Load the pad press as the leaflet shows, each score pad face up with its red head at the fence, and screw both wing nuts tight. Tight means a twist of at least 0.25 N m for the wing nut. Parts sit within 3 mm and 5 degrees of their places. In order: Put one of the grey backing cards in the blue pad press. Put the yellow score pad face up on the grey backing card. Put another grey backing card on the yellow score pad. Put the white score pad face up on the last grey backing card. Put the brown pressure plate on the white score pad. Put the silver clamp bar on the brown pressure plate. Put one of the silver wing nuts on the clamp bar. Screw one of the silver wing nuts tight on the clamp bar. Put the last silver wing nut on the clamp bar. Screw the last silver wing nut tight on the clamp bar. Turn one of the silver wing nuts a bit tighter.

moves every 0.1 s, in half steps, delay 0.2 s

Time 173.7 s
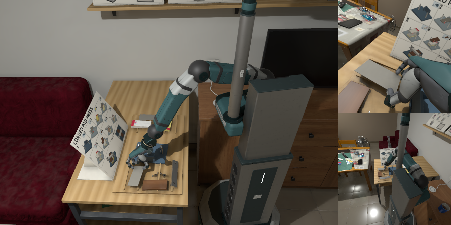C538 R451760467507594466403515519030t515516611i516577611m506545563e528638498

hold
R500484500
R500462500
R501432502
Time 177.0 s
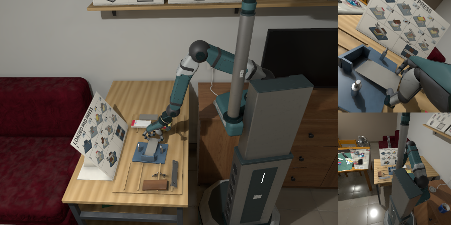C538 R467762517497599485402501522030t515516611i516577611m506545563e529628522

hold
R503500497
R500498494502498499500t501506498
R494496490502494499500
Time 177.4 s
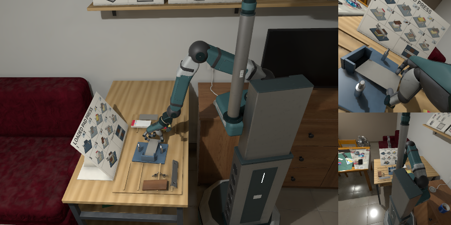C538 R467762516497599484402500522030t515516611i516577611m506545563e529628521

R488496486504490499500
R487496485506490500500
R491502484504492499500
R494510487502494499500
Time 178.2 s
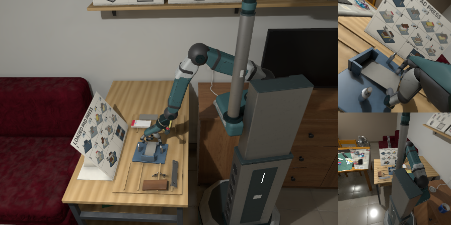C538 R465764512499599488401501514030t516516610i515577611m506545563e528630519

R502506499
hold
hold
Ri501495498
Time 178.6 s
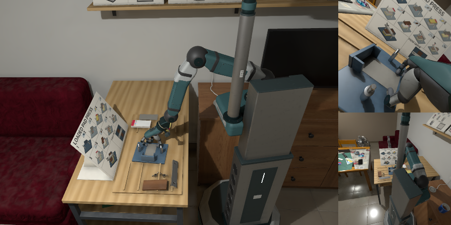C538 R465767511499599488401501514030t516516610i516577611m506545563e526633518

R500496500t500503500i501497499m500500502
Rt500498502i500502502m500499507
R501494502t499495503i499505504m500500508
R501492502t499494503i500506504m500500506
R500488503i500505502m500500505
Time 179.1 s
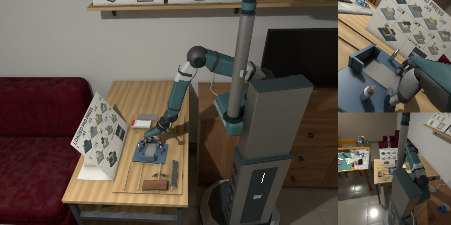C538 R465766511499599488401501514032t515515612i515579613m506544569e527632518

R501476510501500502500t500498500i500502500
R504464517503500500500
R504450520
R504442520503500500500i500499500
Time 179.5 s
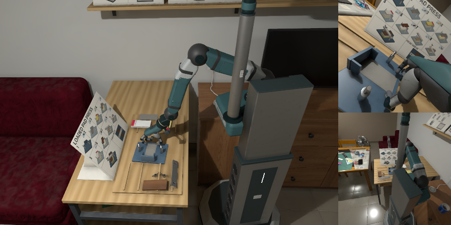C538 R465763513499599488401500514038t515511613i515583615m506544573e528630519

R502448514
R501462507
R501480502
hold
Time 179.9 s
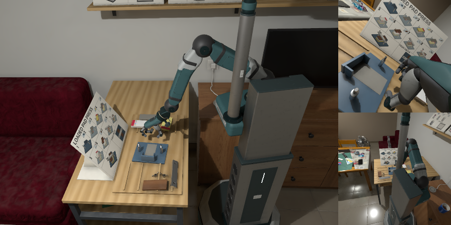C538 R466752516498599490401500514038t515511613i515583614m506544574e533621521

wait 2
Rt501500501i500501501
Rt501496506i499506506
Rt503488510i499515510
Rt499481509i500519508
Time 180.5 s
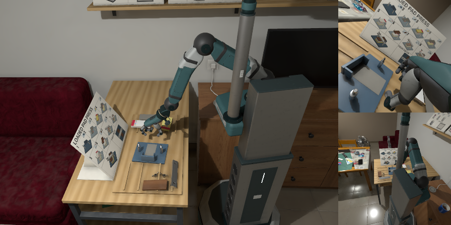C538 R466750516499600490401500514038t515510614i515583615m506544574e534619521

Rt498483505i501515503
Rt500490501
Rt500495499
hold
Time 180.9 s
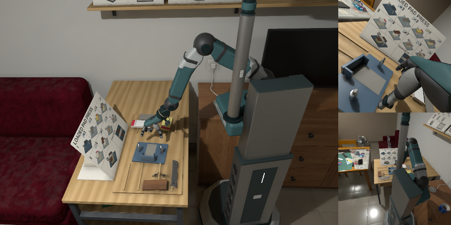C538 R466750516499600490401500514069t515491624i515605624m506544574e534619521

hold
R506500513501500502500t499502501i500497501
R514502531504500502500t499507502i500493502m500500499
R523506554508500503500t500504501i500495501m500500501
R535510573512500505500t500510501i500496500
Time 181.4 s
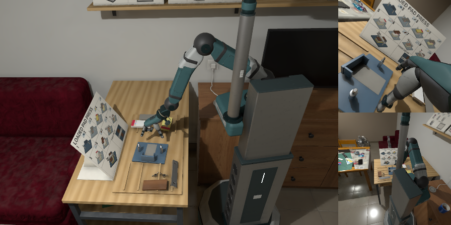C538 R466750517498600491401500514071t515488623i515604624m506544574e534619521

R541510586515500508500t500504500i500500499
R543510595517502507500t500509500i500496499
R544510597518502505500t500503499i500497498
R544512597518502505500t500503500
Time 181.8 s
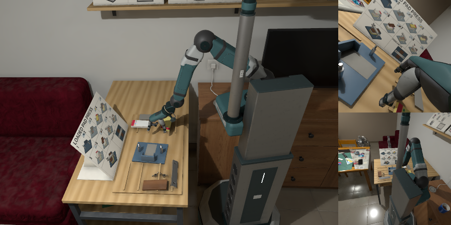C538 R473752534494600501401493514056t515498625i515593627m506544575e535619531

R542512594520504504500t500504500i500501499
R538510586517504504500t500502500i499500500
R530508564513504502500t500506500i500495500m500500499
R520504544508502501500t500503500i500496500
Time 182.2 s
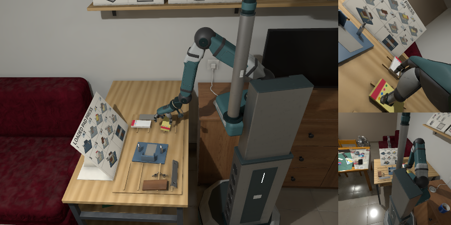C538 R482755555490599514402488515049t515503625i515591625m506544575e537620542

R511502522t500504500i500496500
R505500509t500500499i500501500
Rt500499500i500501500m500500501
Rt500499500i500501500
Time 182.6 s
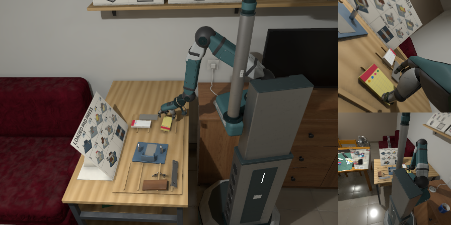C538 R485755562489598519402486516043t515507625i515586625m506544574e537621545

hold
hold
R501500502500500500500
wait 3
R500510500
R500522500
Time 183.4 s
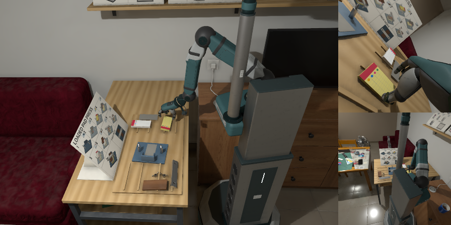C538 R486755563490598519402487516044t515506624i515587625m506544575e537621545

R500532500
R497534500502498499500
R500530500
R502522499500500500500
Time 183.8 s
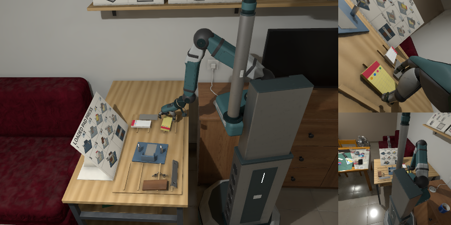C538 R486760563490598519402487516044t515506624i515587625m506544575e535625546

R500514500
R500510500
hold
hold
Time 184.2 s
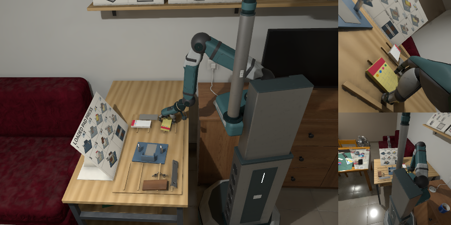C538 R485765563490598520402487515044t515506624i515587625m506544575e533629547

R500504500500500500500
Rt500512500i500488500
hold
Ri500489500
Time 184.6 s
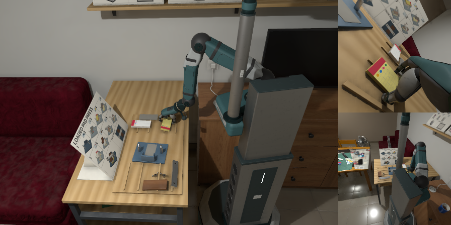C538 R485765563491598519402488515044t515506624i515587625m506544575e533629547

Rt501499500i501499500
Rt501504500i501494499m500500499
Rt501510499i501489498m500500497
Rt501515499i501486498
Rm500500497
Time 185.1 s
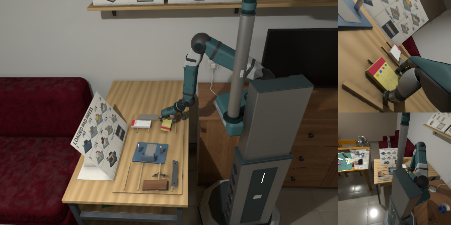C538 R485765563491598519402488515035t515511624i515578625m506544574e533629547

R500500500t501516498i501486498m500500497
R500496500m500500497
R500484500i501485498m500500497
R502468499m500500497
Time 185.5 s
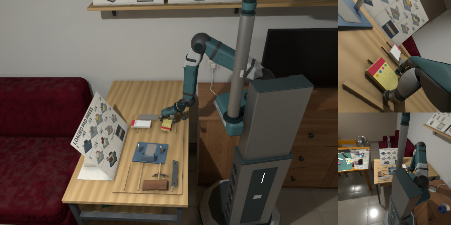C538 R485765563491598519402488515033t515512624i515577625m506544570e533629547

R502464499
R500466500m500500497
R500476500
R500488500m500500497
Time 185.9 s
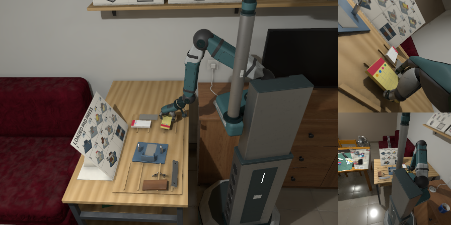C538 R486759563490598520402487515033t515513624i514577625m506544567e535625546

hold
hold
R495500488497500500500m500501499
R489500472494498500500
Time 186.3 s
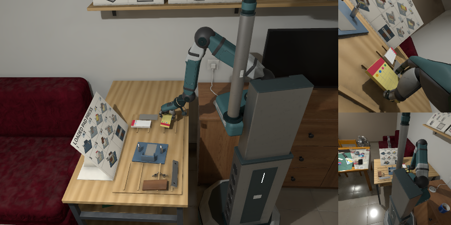C538 R486757563490598520402487515033t515513624i514577625m506544564e537622545

R479500449490498498500
R469500428485498498500
R463500415483496496500
R462500408482496495500
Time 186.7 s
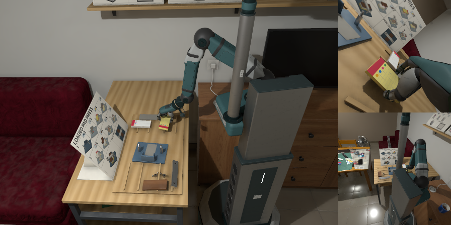C538 R482757555491599514402489515033t515513624i514577625m506545563e536622542

R461500404482498495500
R460500402482498495500
R460500402483498493500
R461500404485500492500
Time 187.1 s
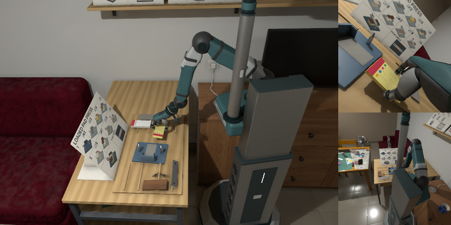C538 R474757535495600501401495514033t515513624i514577625m506545563e533622532

R462498408485500492500
R467498417488500492500
R477500438490500495500
R486500459493502498500
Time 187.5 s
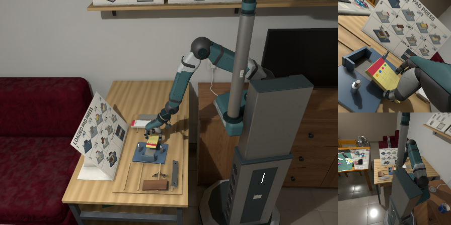C538 R466757515501599490401503513033t515513624i514577625m506545563e531624521

R493498480
R498498491
hold
R502500499500500500500
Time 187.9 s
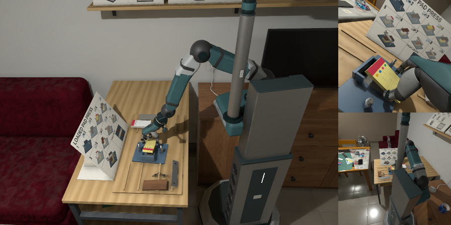C538 R464757508503599486401505514033t515513624i514577625m506545563e530625517

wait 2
R500498500
hold
R500504500
R500510500502498499500
R500518497
R500526494499500498500
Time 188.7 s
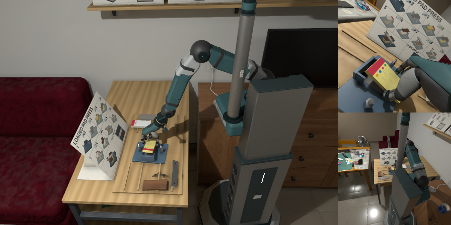C538 R464758507503599486401505514033t515513624i514577625m506545563e530626517

R501524492
R499518490498500501500
R501510492498500501500
R501504492
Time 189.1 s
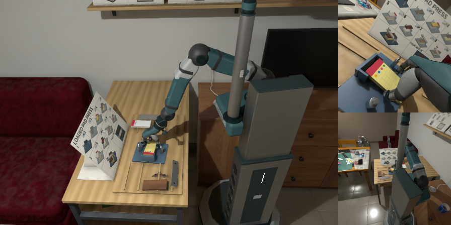C538 R464763506504599486401506513034t515513624i514577625m506545563e528630516

R501504492
hold
hold
hold
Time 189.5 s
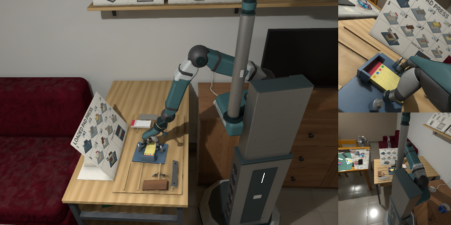C538 R463763505504599485401506513034t515512624i514577625m506545563e528630515

R500500500500500500500
hold
hold
Rt500515498i503485497
R500500500
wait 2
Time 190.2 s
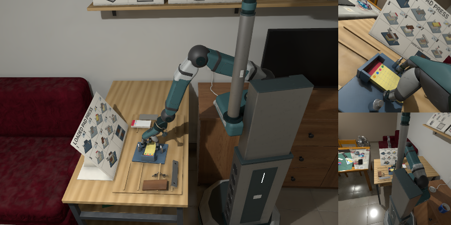C538 R463763505503599485401505513034t515512624i515577625m506545563e528630515

hold
Rt500511499i501490499
Rt500503500i500497500
Rt500499500i500501500
Rt500496500i500503500
Rt500495500i500504500
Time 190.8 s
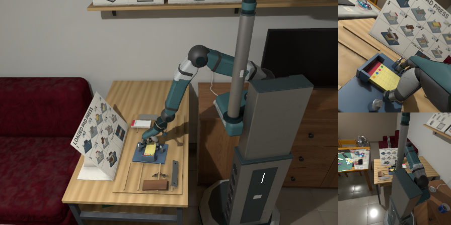C538 R463763505504599485401506513035t514512624i516578625m506545563e528630515

Ri500504500
Rt500499500
Ri500502500
hold
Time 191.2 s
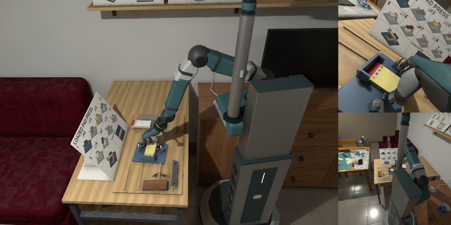C538 R463763505503599485401505513042t514507624i516582625m506545563e528630515

R502496499
R503490500
R502480511500502500500i500502500m500499504
R499470530500506500500t501501500m500498507
R493470556497516503500m500498508
